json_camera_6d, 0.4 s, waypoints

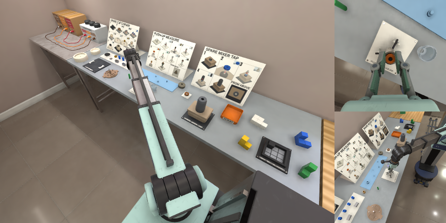R -210 -244 1064, 5 43 90, 99 7 -9, 21. Camera 742, 0 -66 -75
{"arm": {"position": [-0.210, -0.244, 1.064], "rotation": [0.104, -0.900, 0.424, 0.993, 0.074, -0.087], "gripper": 0.021}}

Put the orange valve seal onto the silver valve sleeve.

{"arm": {"position": [-0.211, -0.243, 1.064], "rotation": [0.104, -0.899, 0.424, 0.993, 0.074, -0.087], "gripper": 0.038}}
